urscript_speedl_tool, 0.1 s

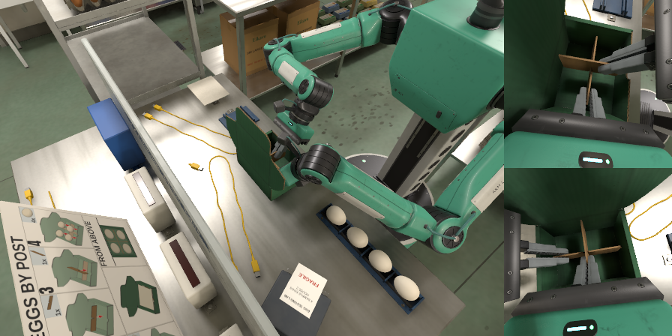R 63 664 538, -46 82 -33, -57 0 82, 2. L 75 680 479, -33 82 47, 82 0 57, 8. Base. Camera 726, -2 81 59, 100 2 0

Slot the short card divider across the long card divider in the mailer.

speedl(in_tool([-0.028, 0.003, 0.037, 0.00, 0.00, 0.00]), a=5) # right
rq_move(245) # right
speedl(in_tool([0.000, 0.000, 0.000, 0.00, 0.00, 0.00]), a=5) # left
rq_move(234) # left
set_base([0.000, 0.000, 0.00])
